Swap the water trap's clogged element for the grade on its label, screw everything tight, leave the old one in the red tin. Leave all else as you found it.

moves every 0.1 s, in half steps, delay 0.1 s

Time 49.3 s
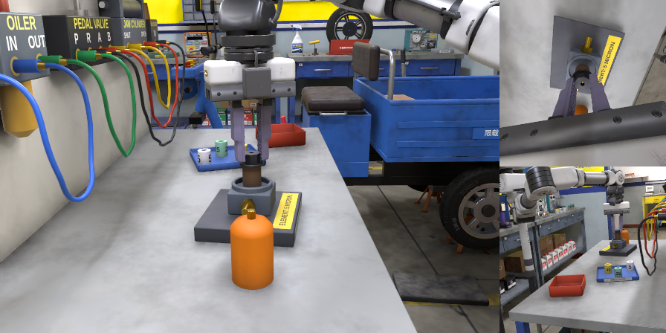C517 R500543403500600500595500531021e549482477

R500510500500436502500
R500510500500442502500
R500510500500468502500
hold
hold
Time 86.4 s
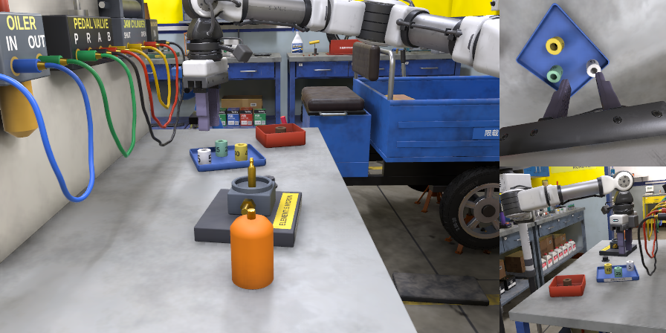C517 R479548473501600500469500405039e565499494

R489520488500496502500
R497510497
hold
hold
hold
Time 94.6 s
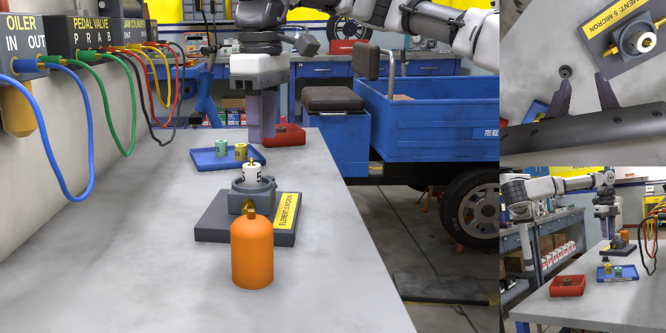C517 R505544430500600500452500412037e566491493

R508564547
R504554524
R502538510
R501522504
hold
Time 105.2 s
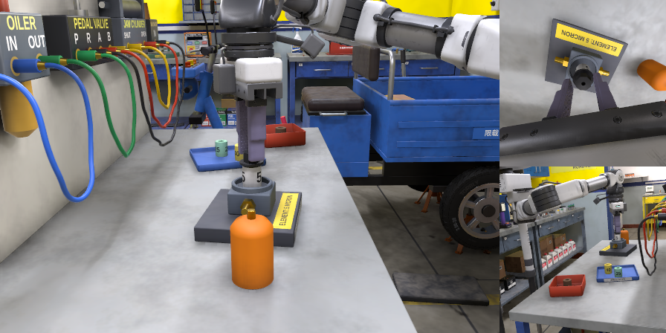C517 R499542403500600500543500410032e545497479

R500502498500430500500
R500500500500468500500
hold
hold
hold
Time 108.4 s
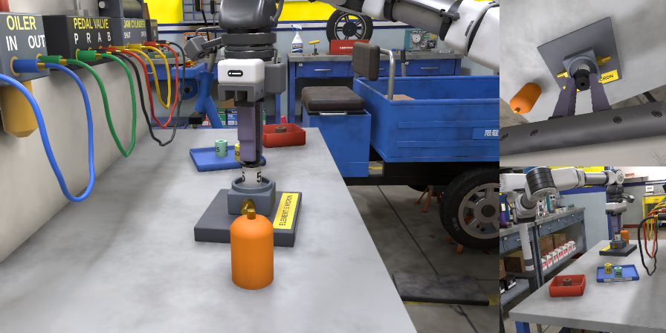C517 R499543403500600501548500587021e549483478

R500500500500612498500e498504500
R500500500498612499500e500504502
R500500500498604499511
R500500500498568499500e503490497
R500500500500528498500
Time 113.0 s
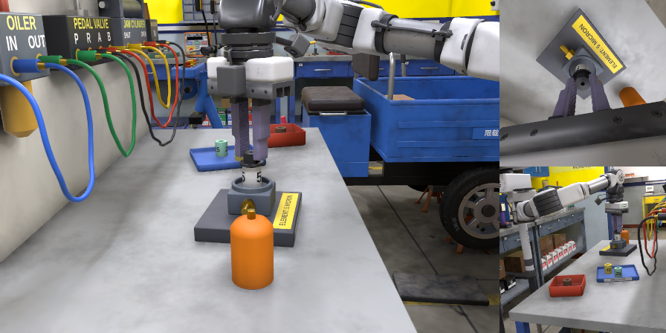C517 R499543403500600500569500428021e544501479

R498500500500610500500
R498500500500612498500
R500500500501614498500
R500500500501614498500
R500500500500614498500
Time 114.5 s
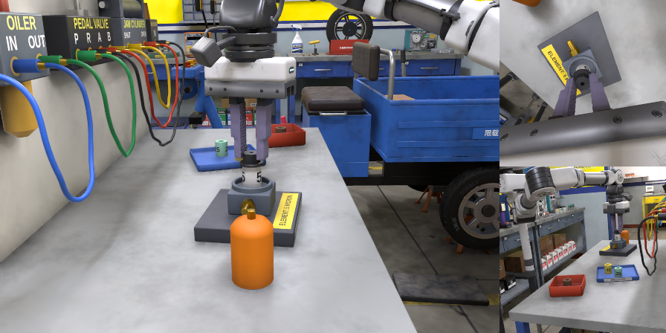C517 R499543403499600500413499549021e550483478

R500500500499612496500
R500500500499612496500e495504497
R500500500500612498500e498506500
R500500500500612498500e500500500
R500500500500612498500e498504500
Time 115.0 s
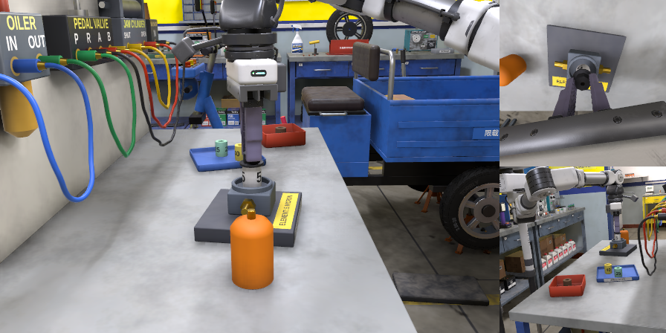C517 R499543403499600500492500600021e549483478

R498500500500612498500
R500500500500612498500e498504500
R500500500500612498500e499508502
R500500500500612498500
R500500500500612498500e500502500
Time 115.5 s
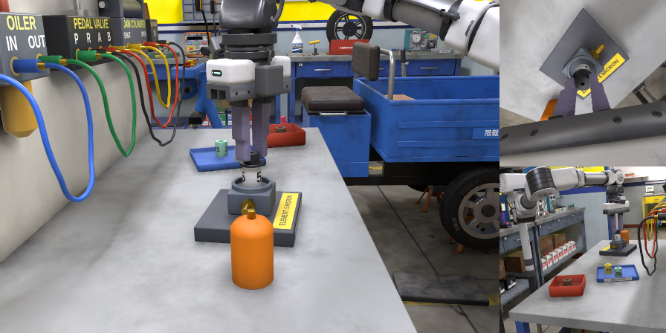C517 R499543403499600501584500554021e549482477

R500500500498604499511e501506504
R500500500498568499500
R500500500500528498500
hold
R500500500500492498500
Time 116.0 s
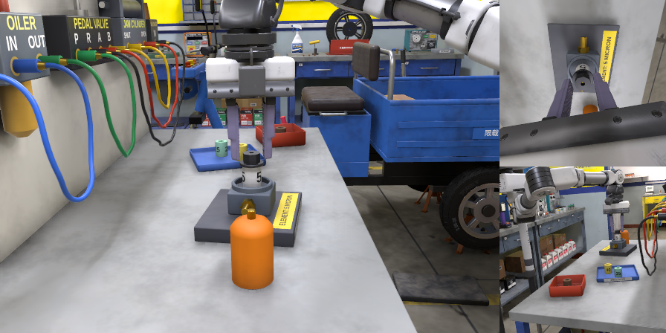C517 R499543403500600500600500507032e550482478

R500500500498456500500
R500500500498416500500
R500500500500394502500
R500500500500390502500
R500500500500388502500
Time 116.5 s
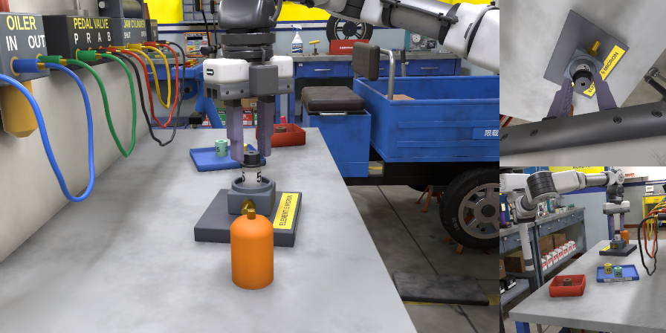C517 R499543403500600500580500561032e548486478

R500500500500388500500e488540503
R500502500500390500500
R500502500498390500500
R500500500499388502500
R500500500500388502500
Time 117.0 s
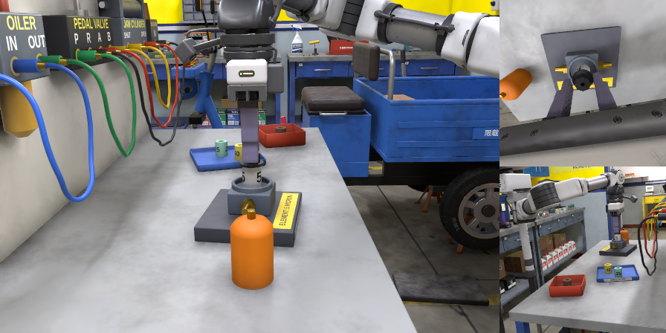C517 R499543403500600500484501599032e546496479

R500500500500388502500
R500500500500390500500
R500500500498390500500e502492500
R500500500499388502500
R500500502500388502500
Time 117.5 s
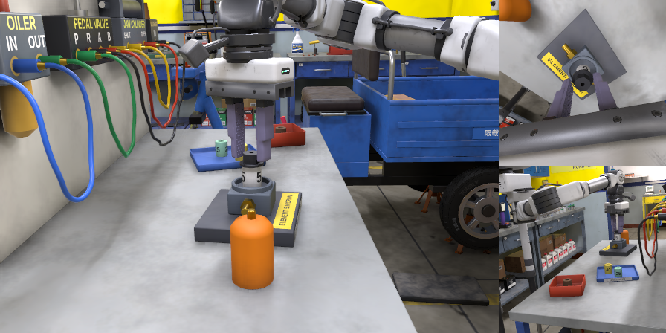C517 R499543403500600500409500542032e545498479

R500500500500388502500e500496498
R498500499500390500500e502486500
R500498500500390500500
R500500500500388500500
R500502500498388500500e503500503
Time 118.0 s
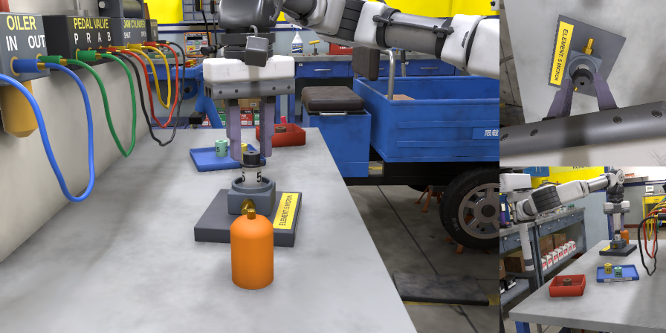C517 R499543403500600500410500457032e545498479

R500500500498390500500e504486501
R500498502500390502500
R500500500500388502500
R500502500498388500500e500502500
R500500500498388500500e504486501
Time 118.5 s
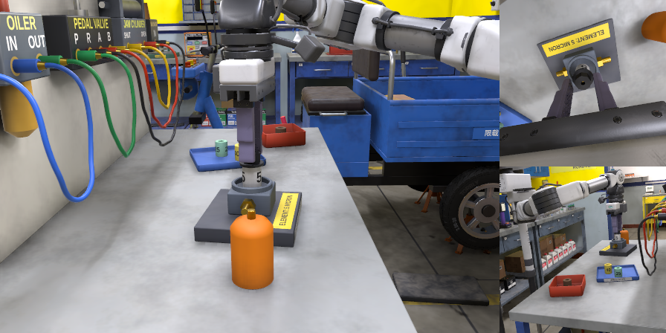C517 R499543403500600500495500400032e545499479

R500498500500390502500
R500500500500390502500
R500502500500396500477
R500500500500430500500
R500500500500468500500
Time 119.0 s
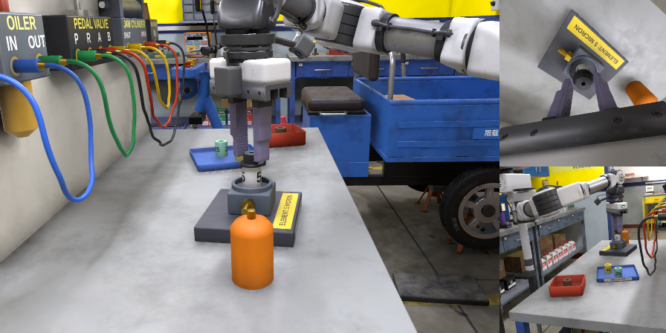C517 R499543403501600500573499432024e544501479

hold
R498500500500498500500
hold
hold
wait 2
R498500500500546500500
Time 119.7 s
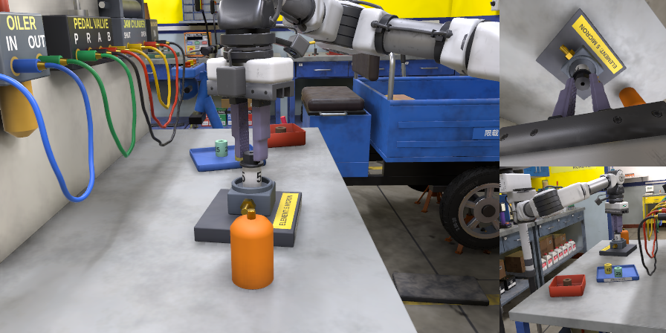C517 R499543403501600500576500435022e544501479

R498500500500594500500
R498500500500620500500
R500500500500468500500
hold
hold
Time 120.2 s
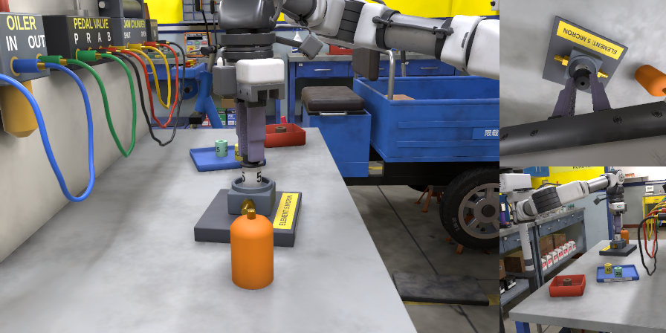C517 R499543403501600500559500419022e544500479

hold
hold
R500502500500512500500
R500502500500524500500
R500504500500530500500
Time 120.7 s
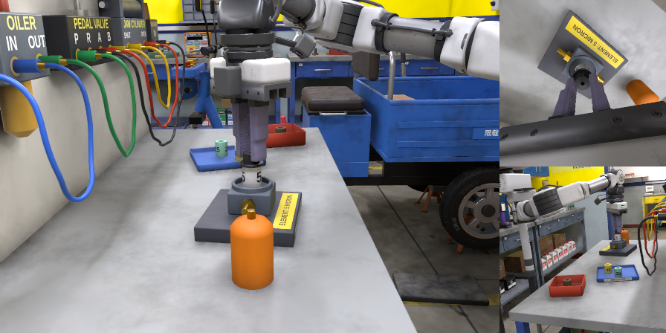C517 R499543403500600500562500421021e544500479

R500506500500528500500
R500506500500520500500
hold
hold
R500502500500502500500
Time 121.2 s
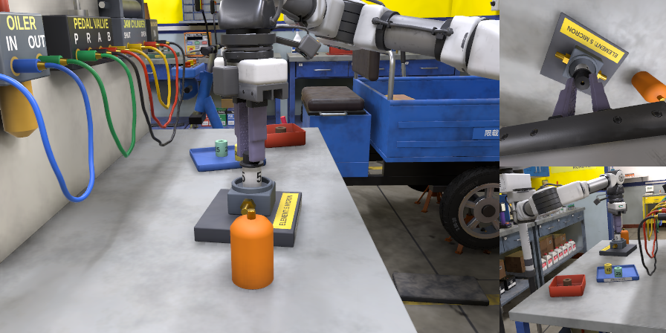C517 R499543403500600500551500414021e545499479

R500500500500500500513
hold
hold
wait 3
R500498500
R500484500
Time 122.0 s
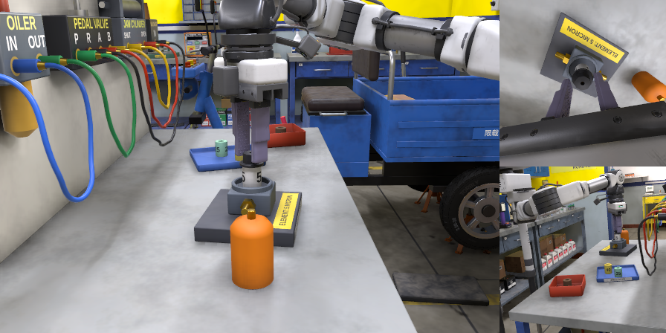C517 R499543403500600500551500414034e545499479

R502470500500504500527
R502466491500524500500
R501470479500548500500
R499476463500576498500
R498482451500596498500
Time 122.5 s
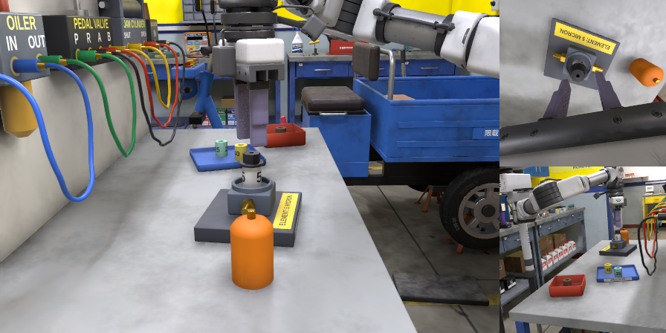C517 R499536399500600500522500402054e543493476

R499488438500608498500
R501494430500610500500
R501498423502610500500
R501504421501610498500
R499510422500610498500e468482440
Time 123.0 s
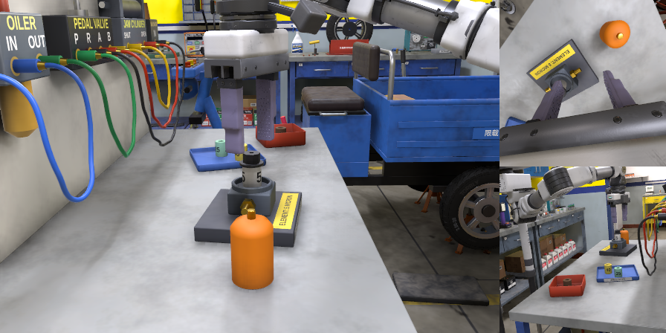C517 R499534383500600501441501419061e538484465

R500516426500608500500e468502446
R500522436500608500500e473500451
R499524449500610500500e476512461
R499524465500610500500e481514474
R500526477500606500500
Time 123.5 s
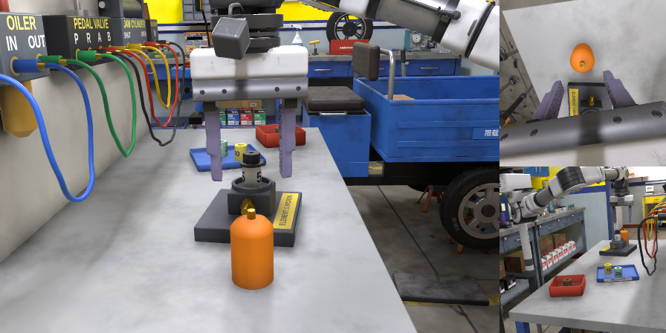C517 R499539367500600500400500503061e531482452

R499520488500590500500
R500514494500570500500e499500496
R500506500500540500500e498508500
hold
hold
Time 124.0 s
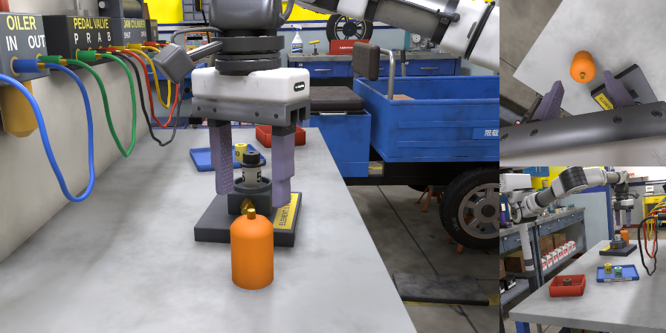C517 R499543365500600500419500559061e529483449

R500500500
R500504500500496500500
R500514498500484500500
R498526499500468500500
R498540499500448500500
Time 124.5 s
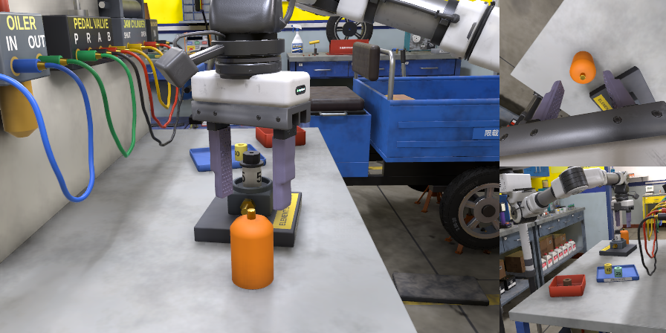C517 R499545364500600500413500550061e528485449

R500552500498436500500
R500558500498428500500
R498556500500430500500
R500546500500440502500
R500534500500454502471
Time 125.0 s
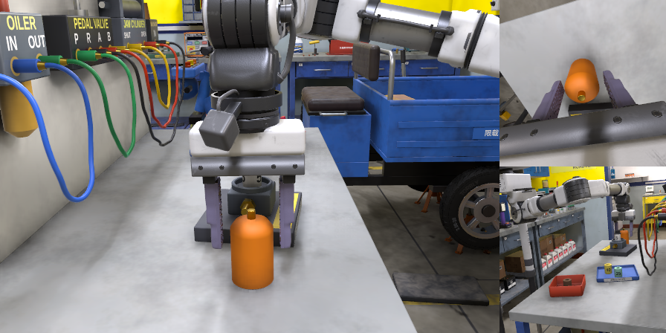C517 R498558364500600500400500495061e526495450

R500518502500474500500
R500508500
hold
hold
hold
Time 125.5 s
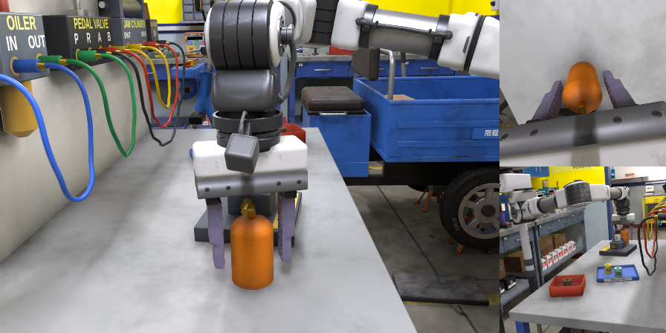C517 R499561364500600500401500483056e526497450

hold
hold
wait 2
R500484500
R500468500500496500500
R501450504500478500500
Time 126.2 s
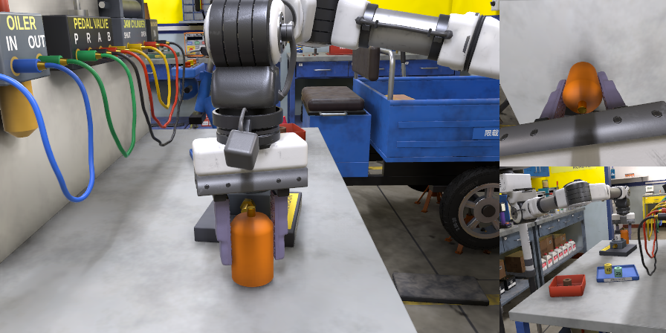C517 R498558364500600500402500482046e526495450

R501440510500454500500
R500428523498426500500
R499422537498406500500
R500424558500396502500
R502432574500396502500
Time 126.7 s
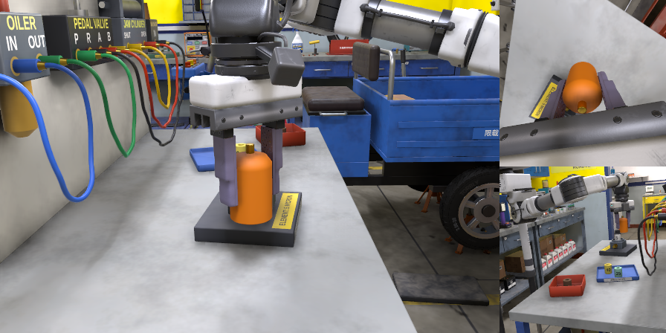C517 R498542370500600499426500433046e528492453

R501448586500396500500
R501462593500394500500e545490565
R500478591500394500500e547494564
R501488586500394502500e553486561
R502500574500394502500e541504549
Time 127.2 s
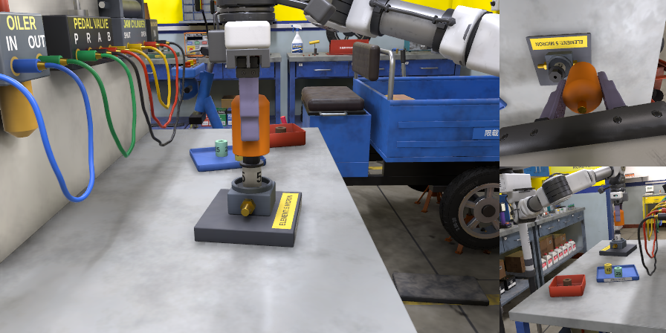C517 R499532394500600499518499402046e541491472

R500506558500398502500e528518536
R501512535500414500500e512530522
R500514516500434500500
R500508506502462500500
hold
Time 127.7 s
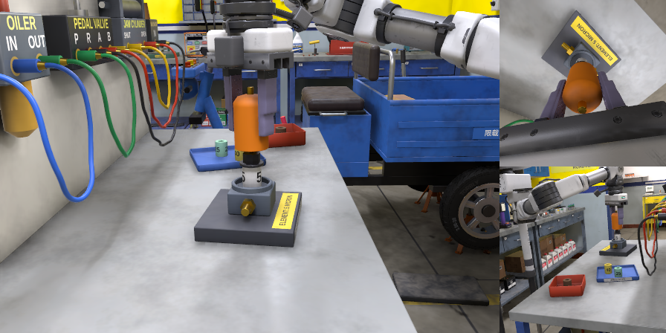C517 R499534403500600499574499433046e545495478

hold
hold
R500510498
R500524498
R500538500
R500544500
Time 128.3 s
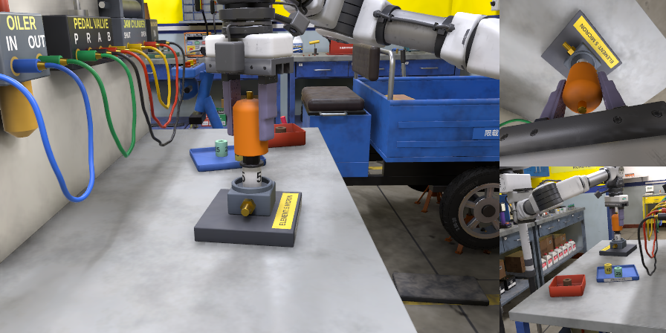C517 R499536403500600500576500434046e544496478

R500540500
R500532500
R502520500
R500512500
R500508500
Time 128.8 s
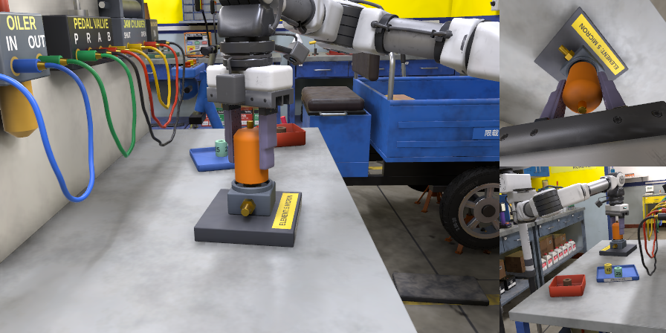C517 R499546403500600500575500434046e544501479

R500508500
hold
R500502500
hold
hold
R500502500498544499500
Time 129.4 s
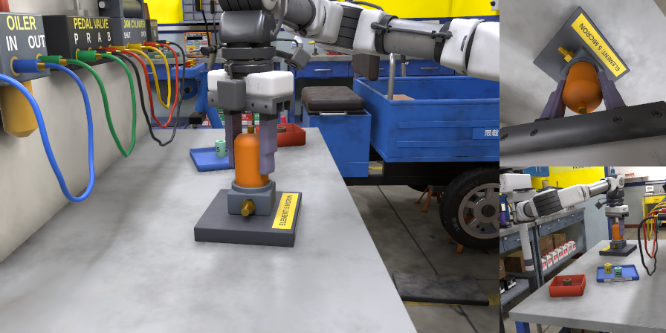C517 R499547403500600501575501434046e544502479

R500502500498590499500
R500502500498616499500
R500502500498618499500
R500502500498616499500
R500502500498616499500
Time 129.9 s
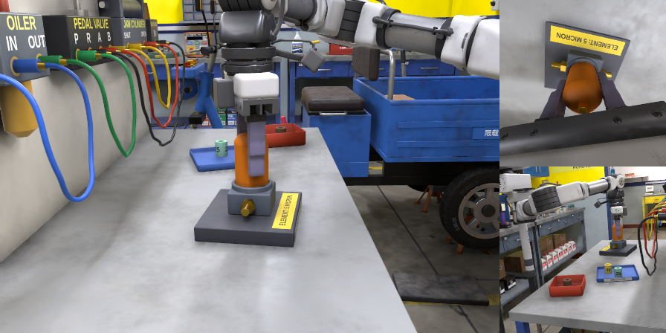C517 R499547403500600501504501400046e546496479

R500502498498616499500
R501502498498618499500
R501502498498618499500
R500502498498616499500
R500502498498616499500
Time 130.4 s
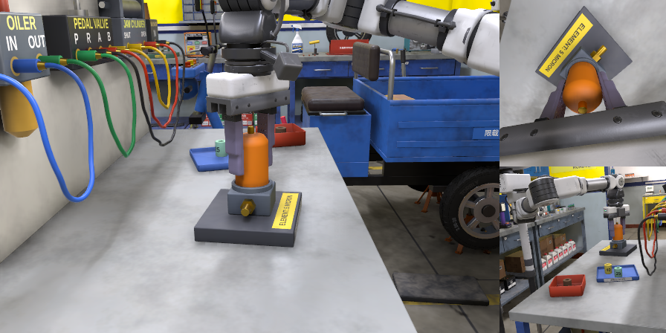C517 R499547403500600501423500437046e547490479

R499502496498616499500
R499502496498616499500
R499502496498616499500e505476495
R499502496498618499500e498504500
R499502496498618499500e499508502
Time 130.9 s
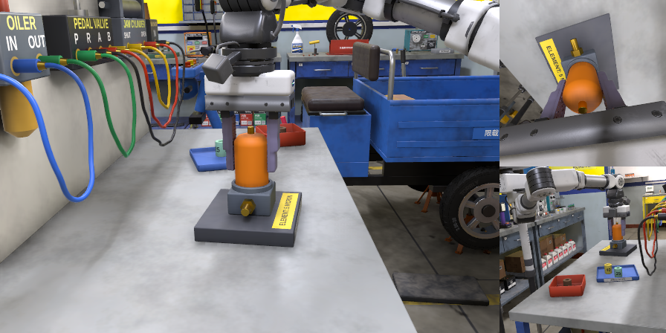C517 R500547403500600501405499533046e549482477

R497502497498616499500e500502500
R497502497498616499500e499508502
R497500497498616499500
R497500497498616499500e498506500
R497500497498618499500e499510504
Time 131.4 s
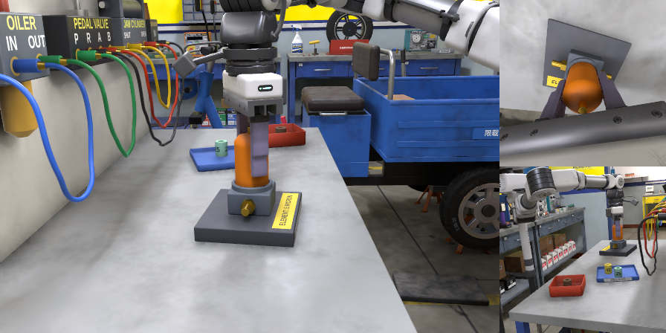C517 R500547403500600501489499599046e549482477

R497502497498610499511
R498502499498572499500
hold
hold
hold
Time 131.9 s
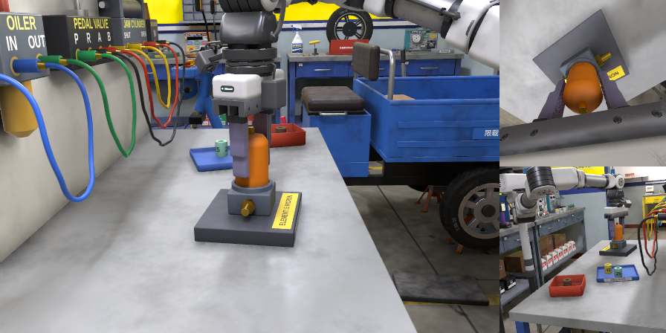C517 R499547403500600501550499587056e549481477

R500498498
R500498498500492500500
R500500500500454500500
R500500502500414502500
R500500502499390502500
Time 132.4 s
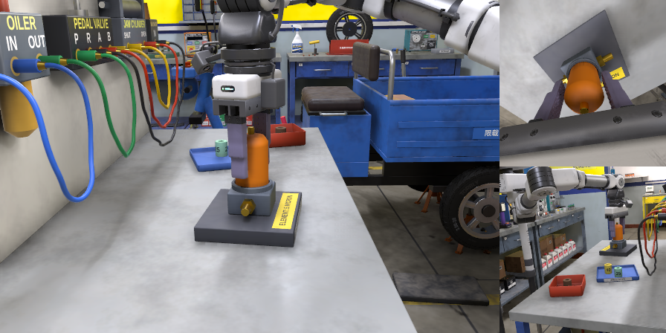C517 R499547402500600500539500592057e549483477

R500500500498384500500
R500500500500384500500
R500502500500384502500
R500500500500384502500
R498500500500384502500
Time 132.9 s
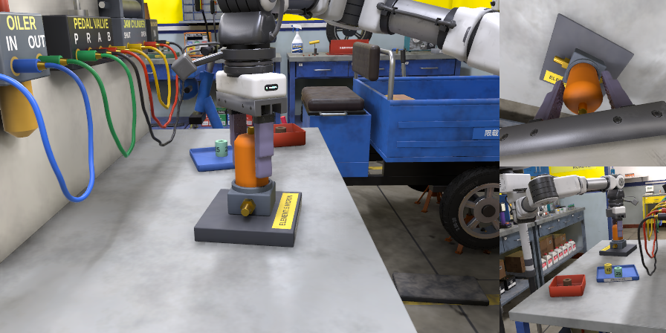C517 R499547403500600500436500577057e547492479

R500500500500384500500
R500500500500384500500
R500500500498384500500
R500500500499382502500
R500500500500382502500
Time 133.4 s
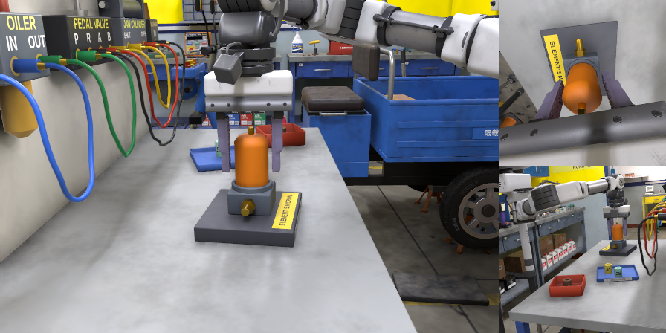C517 R499547403500600500400500496057e546498479

R500500500500384502500
R500502500500384500500
R500500500500384500500
R500500500500384500500e500492498
R500500500500384502500
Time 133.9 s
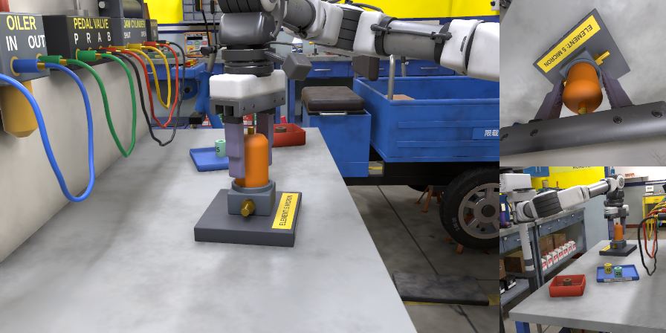C517 R499547403500600500452500412057e544503479

R500500500500384502500
R500500500498384500500
R500500500500384500500
R500500500500390502475
R500500500500426502500
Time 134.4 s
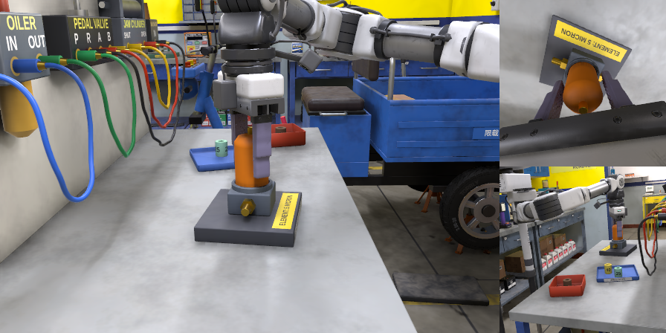C517 R499547403500600500550500413057e544505479

R500500500500468500500
R500500500500492500500
hold
hold
hold
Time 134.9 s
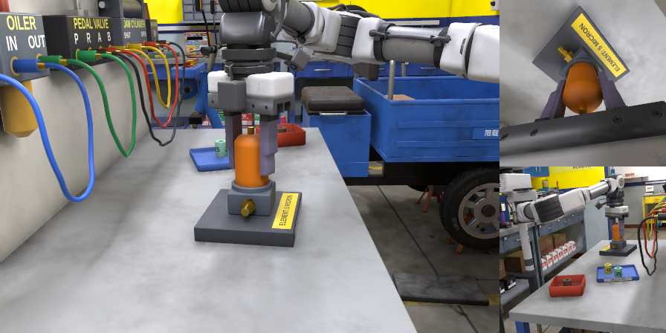C517 R499547403500600500576500435046e544506479

hold
R500500500500546500500
R500500500500592498500
R500500500500616498500
R500500500500616498500
R500500500500616498500
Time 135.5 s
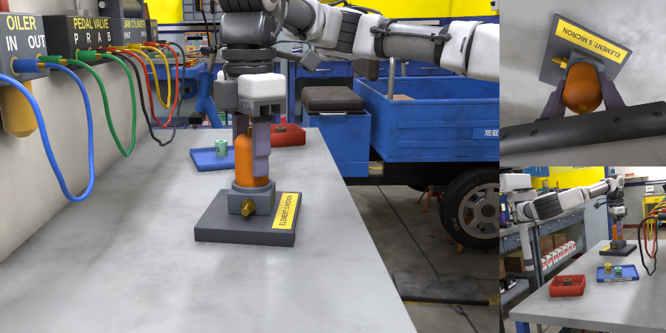C517 R499547403499600500535500406046e544504479

R500500500500616498500
R500500500500618498500
R500500498499618496500
R500500498499616496500
R500500498497616497500
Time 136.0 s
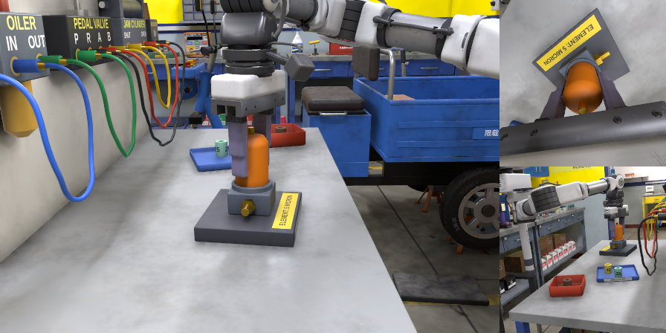C517 R499547403499600501430500429046e546496479

R500500498497616497500
R500500498497618497500
R499500496497618497500
R499500496497618497500
R499500496498616499500e506480499
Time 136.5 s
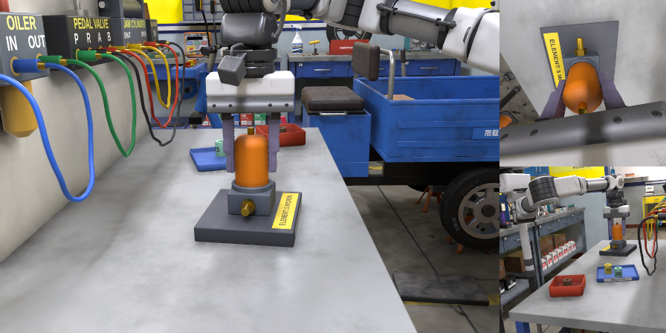C517 R499548403499600502403499523046e548488478

R499500496496616499500
R499500496496616499500
R497500497496618499500e507478496
R497500497496618499500e500504502
R497500497496616499500
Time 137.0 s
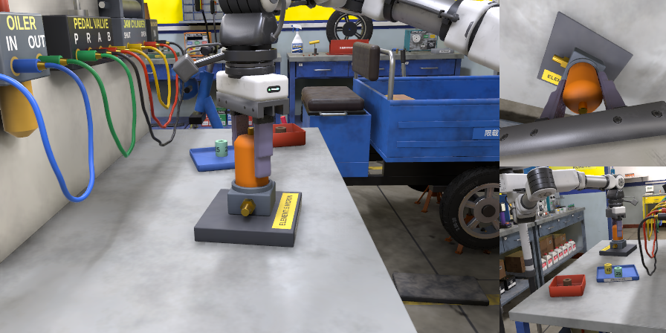C517 R500548403500600502460498591046e549483477

R497500497496616501500e501508506
R497500497496610501511e499512504
R498500499496572501500
hold
R498500499
